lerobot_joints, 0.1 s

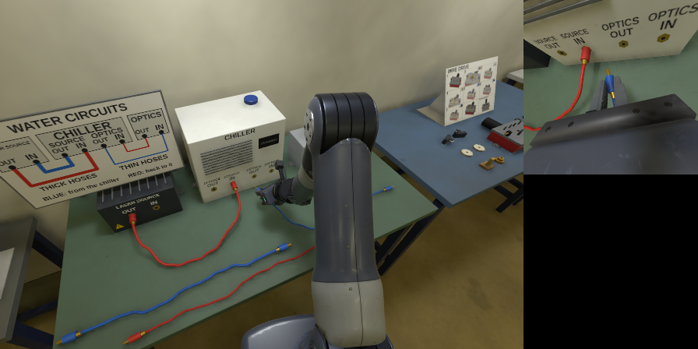R joints 3 52 100 -66 -31 -140, 593 83 88, 60 45 -66, 55 -83 -7, 14. Torso joints 595. Base. Camera 21 144 772, 69 -8 -72, -11 -99 0
{"j1.pos": 2.5, "j2.pos": 52.0, "j3.pos": 100.2, "j4.pos": -66.5, "j5.pos": -31.1, "j6.pos": -140.3, "grip.pos": 13, "t1.pos": 595.0, "forward.pos": 0.0, "left.pos": 0.0, "turn_left.pos": 0.0}

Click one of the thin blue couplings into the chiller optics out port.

{"j1.pos": 0.1, "j2.pos": 53.4, "j3.pos": 97.6, "j4.pos": -55.0, "j5.pos": -25.6, "j6.pos": -141.3, "grip.pos": 0, "t1.pos": 595.0, "forward.pos": -0.1, "left.pos": 0.0, "turn_left.pos": 0.0}
